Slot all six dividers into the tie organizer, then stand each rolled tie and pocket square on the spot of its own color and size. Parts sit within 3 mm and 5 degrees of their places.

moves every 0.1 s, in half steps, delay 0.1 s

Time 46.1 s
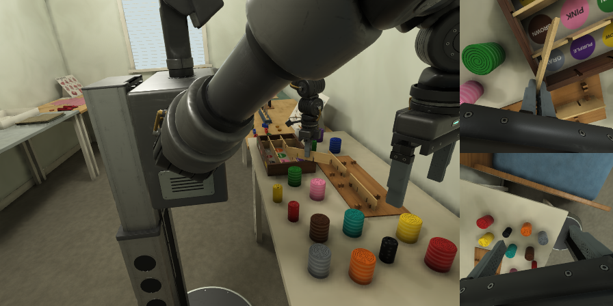C524 R566558335500600500415500448110e523483291 L569620503500600500551500586004e530527546

L461500576500460500500
L461500576500460500500
L461500576500460500500
L462500578502460499500
L463500575502462501500
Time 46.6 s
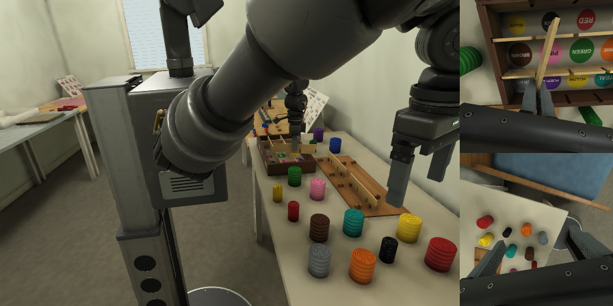C524 R566559335500600500415500448110e523483291 L559620523500600499517501598004e513529560

L467500566501468502500
L475500551500476500500
L485500529500488500500
hold
L500498500
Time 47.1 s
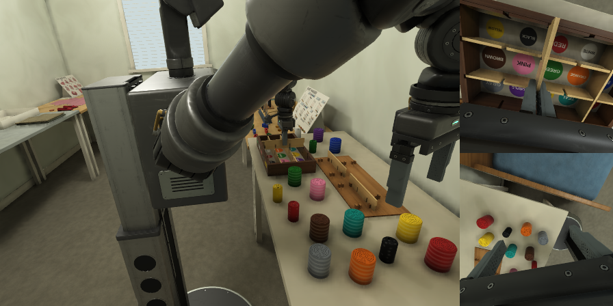C524 R566558335500600500415500448110e523483291 L552620536500600500496500600004e504531565

hold
hold
L500506500501498498500
L502514499500498494500
L502524499500500494500
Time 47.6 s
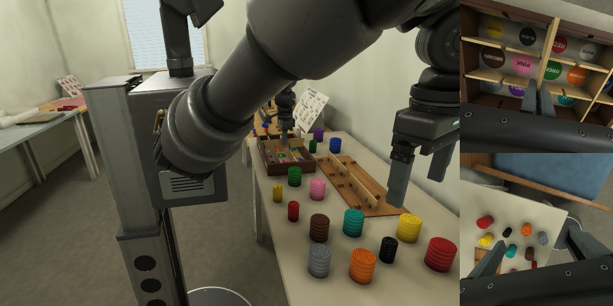C524 R566559335500600500415500448110e523483291 L553621536501600500495500600004e503532565

L502528499500500494500
L500528500
L500524500e502504499
L500520500
L500514500
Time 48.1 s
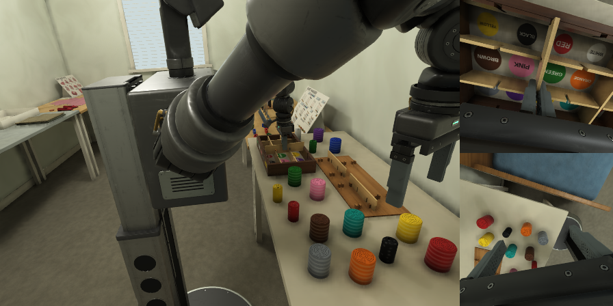C524 R566559335500600500415500448110e523483291 L553627536504600500495500600004e504534566

L496508501
L496506499
L496510499
L498514499499500502500
L500518500499500504500
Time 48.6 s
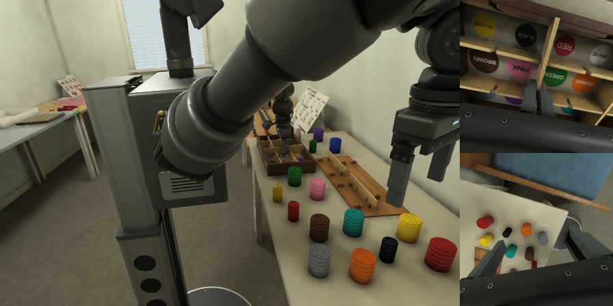C524 R566559335500600500415500448110e523483291 L553630536504600500495500600004e504535566

L500520500500500506500
L500516500
L500512500501500502500
L500506500
hold
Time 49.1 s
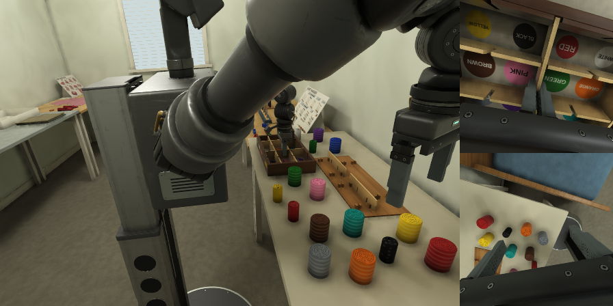C524 R566559335500600500415500448110e523483291 L553634536501600500495500600004e507537564

hold
L500500500500500500510
hold
hold
hold
hold
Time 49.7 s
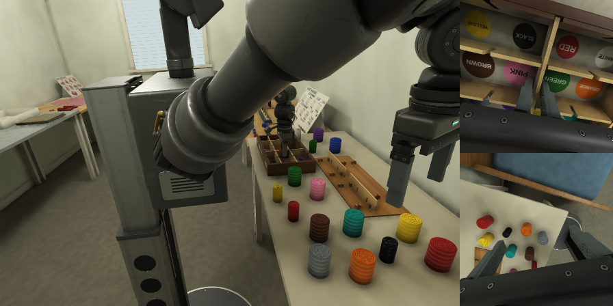C524 R566559335500600500415500448110e523483291 L553634536500600500495500600014e507537564

hold
L500492500
L500478500
L500456500
L501434498
L510436485501492502500
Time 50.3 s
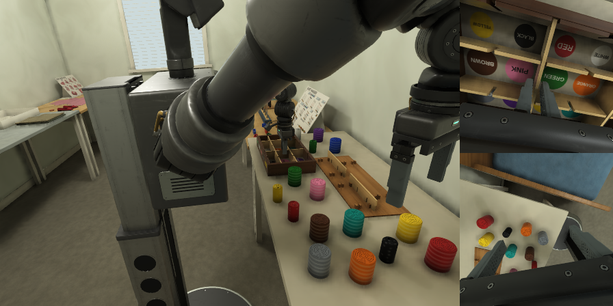C524 R566559335500600500415500448110e523483291 L553628536501600500495500600014e505533565

L526460461501478502500
L540484445501468502500
L546496437500462500500e565490458
L546500435500462500500
L544502435500462500500
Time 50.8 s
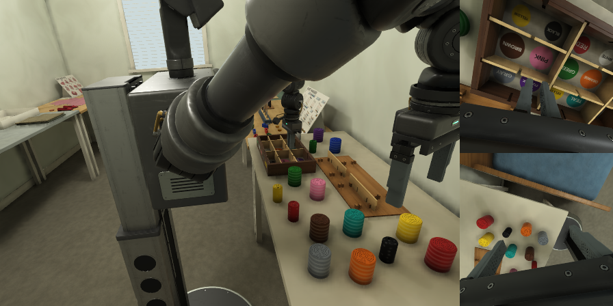C524 R566559335500600500415500448110e523483291 L561620524500600500472500596014e518530557

L544500435498462501500e560486449
L546500437500462500500e559480446
L546498437500462500500
L546500435500462500500
L546500435499462498500
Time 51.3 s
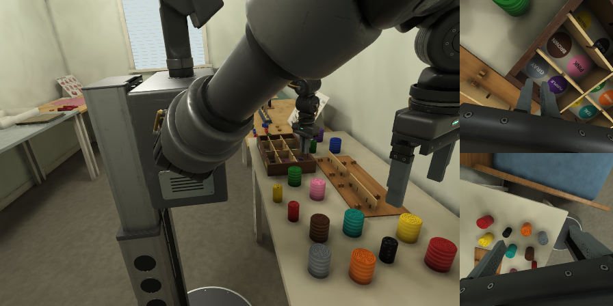C524 R566559335500600500415500448110e523483291 L573621508499600500442500581014e533528543

L544500437499462498500
L544500437500462500500
L546500435500462500500e545492433
L546500435500462500500e542486430
L546498437499462498500
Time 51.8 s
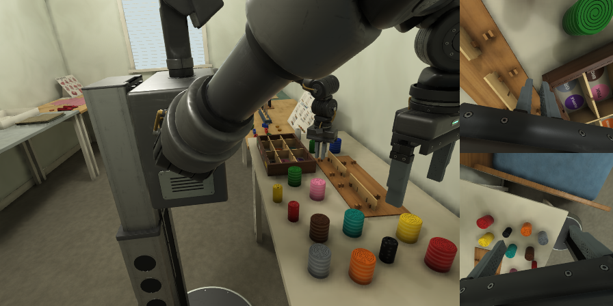C524 R566558335500600500415500448110e523483291 L585621491499600500418500557014e544528527

L546498437499462498500
L544500437500464500500
L544500437500464500500
L544500437500462500500
L546500435500462500500e526504416
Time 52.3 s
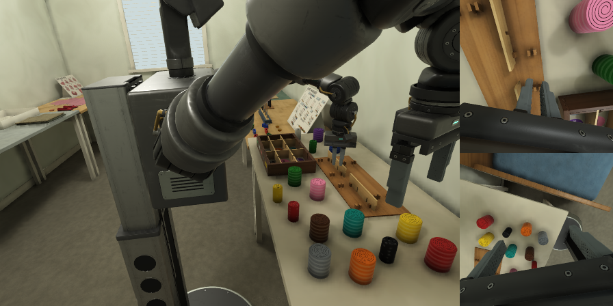C524 R566559335500600500415500448110e523483291 L597621475500600500403500526014e553531509

L544500435500462500500e522498410
L540504443499466498500e517504420
L530514458499474498500
L518516476499484498500
L508510491
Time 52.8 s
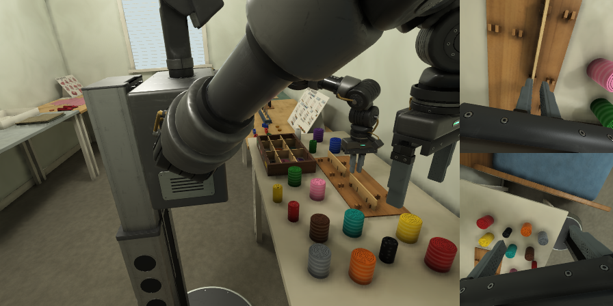C524 R566559335500600500415500448110e523483291 L606622461500600500400500498014e557533491

L503502497
hold
hold
L500510485
L499524469
